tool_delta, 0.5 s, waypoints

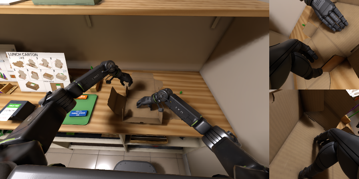R 70 618 347, -2 100 1, -97 -2 24, 81, tips 13 -8 103, 18 89 104, 3 89 105, -10 90 102, -24 88 86. L -59 529 487, -1 98 22, -100 -2 6, 24, tips 13 -21 104, 17 -58 106, 3 -58 106, -11 -58 102, -24 -60 92. Base. Head 3 50. Camera 631, 0 77 64, 100 0 0

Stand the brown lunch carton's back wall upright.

R501498508503501499489t499502499i500501500m501492502r500500500l500500500 L494500547502497499501t500500500i500500500m500499500r500500500l500500500 B500500500
